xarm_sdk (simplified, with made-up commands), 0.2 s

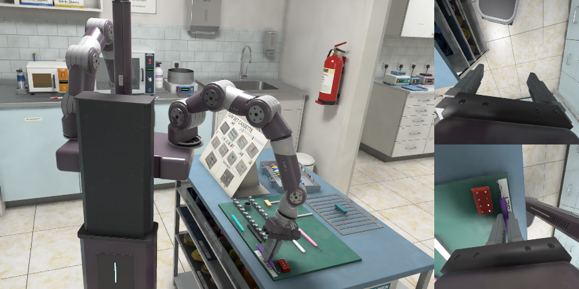R -198 -498 32, -13 28 -95, -39 87 30, 11. L 385 147 199, 0 0 -100, 0 100 0, 94. Base. Camera -1173 -322 776, 93 1 -36, 4 -100 7
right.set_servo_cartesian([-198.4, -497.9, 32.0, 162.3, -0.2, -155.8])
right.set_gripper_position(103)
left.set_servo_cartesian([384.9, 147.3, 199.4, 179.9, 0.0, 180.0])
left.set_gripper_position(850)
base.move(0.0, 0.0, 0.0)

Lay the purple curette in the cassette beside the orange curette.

right.set_servo_cartesian([-193.0, -500.9, 65.2, 162.6, -0.6, -157.6])
right.set_gripper_position(3)
left.set_servo_cartesian([384.7, 147.1, 199.8, 179.9, -0.1, 180.0])
base.move(0.1, 0.0, 0.0)
